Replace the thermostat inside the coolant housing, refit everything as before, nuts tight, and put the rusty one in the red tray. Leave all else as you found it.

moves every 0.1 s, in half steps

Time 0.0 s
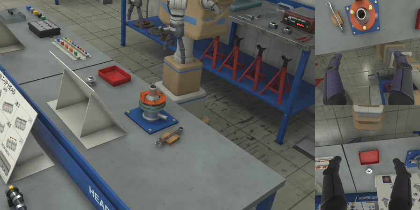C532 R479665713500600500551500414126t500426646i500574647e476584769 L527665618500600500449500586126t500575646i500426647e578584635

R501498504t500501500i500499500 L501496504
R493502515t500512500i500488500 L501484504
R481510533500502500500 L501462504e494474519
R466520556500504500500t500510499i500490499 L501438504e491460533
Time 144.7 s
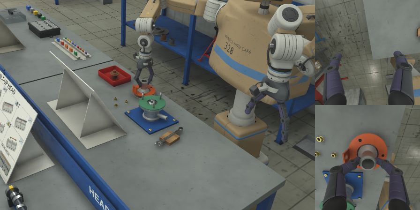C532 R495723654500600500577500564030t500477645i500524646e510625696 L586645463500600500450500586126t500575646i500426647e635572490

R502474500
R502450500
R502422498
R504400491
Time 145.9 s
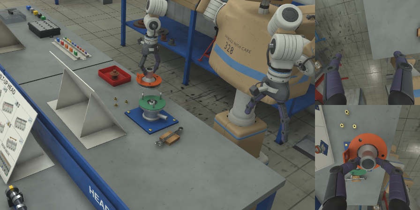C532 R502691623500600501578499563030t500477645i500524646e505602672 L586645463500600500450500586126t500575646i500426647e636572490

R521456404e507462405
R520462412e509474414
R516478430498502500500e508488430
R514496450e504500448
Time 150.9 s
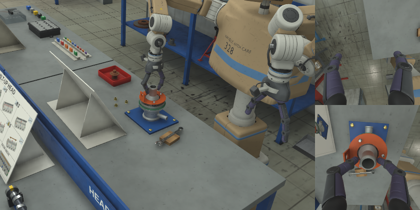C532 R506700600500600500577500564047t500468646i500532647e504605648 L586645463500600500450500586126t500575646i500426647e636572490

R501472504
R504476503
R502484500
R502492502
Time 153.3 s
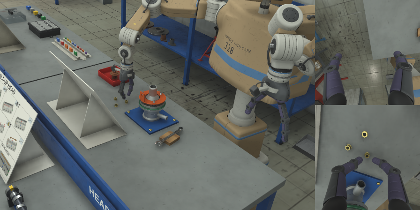C532 R474729632500600500549500587023t500480646i500519647e501627668 L586645463500600500450500586126t500575646i500426647e636572490

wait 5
R502498498
hold
hold
hold
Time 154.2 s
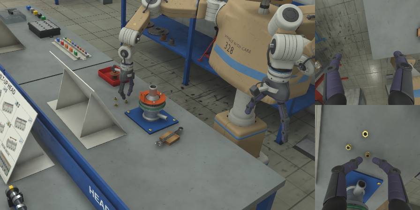C532 R474729632500600500549500587023t500480646i500519647e501627668 L586645463500600500450500586126t500575646i500426647e636572490

R502512500
R502528500
R504534501
R504528501
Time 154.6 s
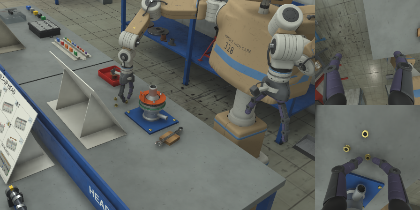C532 R474734632500600500549500587023t500480646i500519647e501630666 L586645463500600500450500586126t500575646i500426647e636572490

R502514500
hold
hold
hold
Rt500505500i500494500
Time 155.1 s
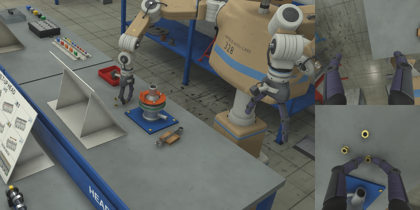C532 R474736632500600500549500587023t500480646i500519647e501632666 L586645463500600500450500586126t500575646i500426647e636572490

hold
R502498500500498500500t500505500i500494500
Rt500505500i500494500
Rt500505500i500494500
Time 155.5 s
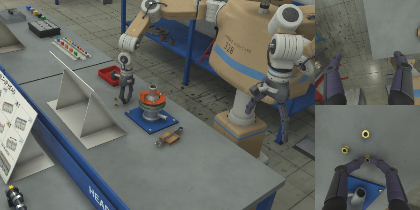C532 R474736631500600500549500587010t500486646i500513647e501632665 L586645463500600500450500586126t500575646i500426647e636572490

Rt500502499i500497498
R504498503t500505498i500491496
Rt500508496i500486494
R502486502t500510495i500485493
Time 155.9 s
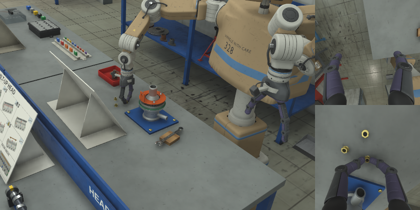C532 R475736632500600500549500587008t500487646i500512647e501632666 L586645463500600500450500586126t500575646i500426647e636572490

R502464500t500511496
R502438500t500510496i500485494
R502412500
R502398502
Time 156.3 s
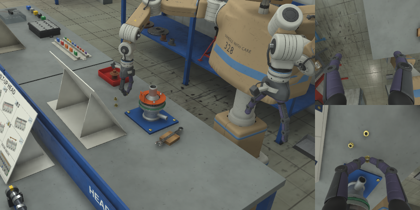C532 R474722632499600500549500587008t500487646i500512647e501625669 L586645463500600500450500586126t500575646i500426647e636572490

R502392500
R504388501
R504388499e510438500
R510402490500502498500e510444492
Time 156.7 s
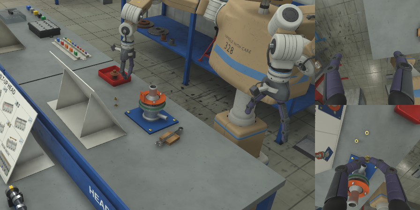C532 R475700631499600500549501587008t500487646i500511647e503612673 L586645463500600500450500586126t500575646i500426647e636572490

R523426476500504498500e508456481
R537450457500506498500e505462466
R554474435502508498500e500476449
R565490421500510500500e498488440
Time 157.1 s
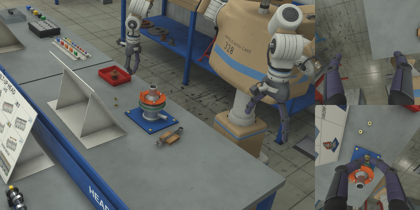C532 R483691620500600500553500585008t500487646i500511647e504604668 L586645463500600500450500586126t500575646i500426647e635572490

R570498416500510500500
R568498416500510500500e503488427
R570498414500510498500e508484420
R568498418498510498500e510492422
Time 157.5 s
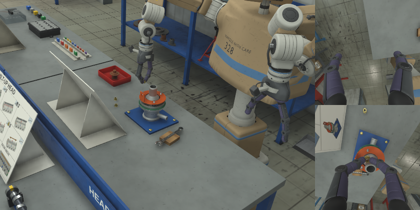C532 R497691602500600501559500581008t500487646i500511647e505601653 L586645463500600500450500586126t500575646i500426647e636572490

R565502421498510500500e511504425
R554516435498508500500e510514433
R540536455
R524546474498502500500
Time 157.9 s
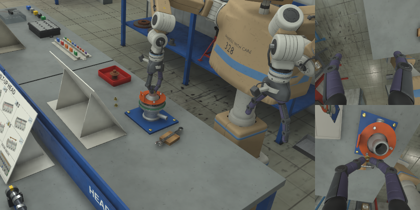C532 R508697589500600501563500578008t500487646i500511647e507604639 L586645462500600500450500586126t500575646i500426647e636572490

R512546492498502500500
R504534501
R501514504
hold
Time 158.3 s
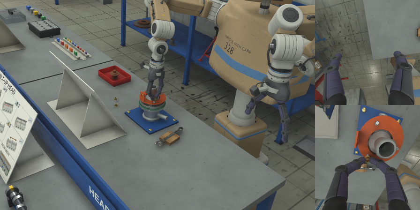C532 R508703588500600500563500577008t500487646i500511647e506609637 L586645463500600500450500586126t500575646i500426647e636572490

hold
hold
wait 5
R501498506
hold
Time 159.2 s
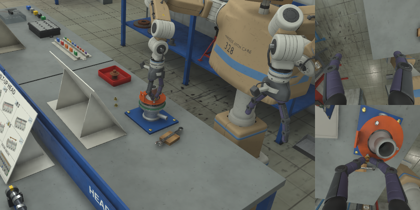C532 R508703589500600500563500577008t500487646i500511647e506609637 L586645463500600500450500586126t500575646i500426647e636572490

hold
hold
R500502502
R500508502
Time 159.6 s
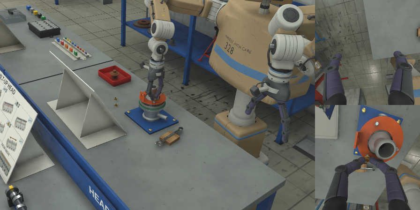C532 R508703589500600500563500577008t500487646i500511647e506609637 L586645463500600500450500586126t500575646i500426647e636572490

R501510504
R501508504
R502506502
R502506502500504500500
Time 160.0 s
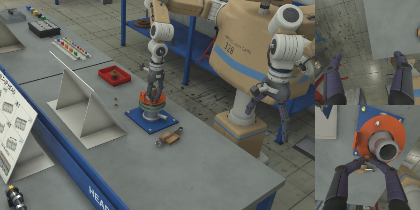C532 R508706589500600500564500577008t500487646i500511647e506610637 L586645463500600500450500586126t500575646i500426647e636572490

R502502502500524500500
R499500504500544500500
R501498504500556500500
R501498504500554500500
